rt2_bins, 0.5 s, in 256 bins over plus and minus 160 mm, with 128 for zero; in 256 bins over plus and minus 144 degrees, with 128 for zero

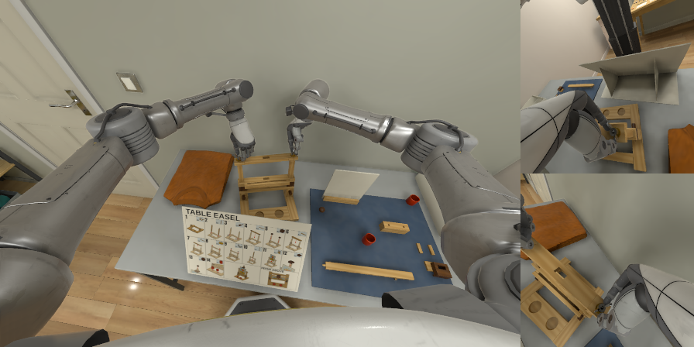R 670 -205 272, -50 1 -86, 85 16 -50, 8, tips 16 33 134, 16 68 136, 7 47 80, -11 43 71. L 666 15 273, 13 12 -98, 85 50 17, 9, tips 16 -33 134, 16 -70 136, 7 -47 80, -11 -43 71. Base. Camera 134 -10 824, 61 -6 -79, -11 -99 0

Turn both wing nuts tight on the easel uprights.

0 127 126 128 119 126 74 235 128 127 129 128 128 128 128 128 128 128 128 128 128 128 128 128 128 128 243 128 129 129 128 129 128 128 128 128 128 128 128 128 128 128
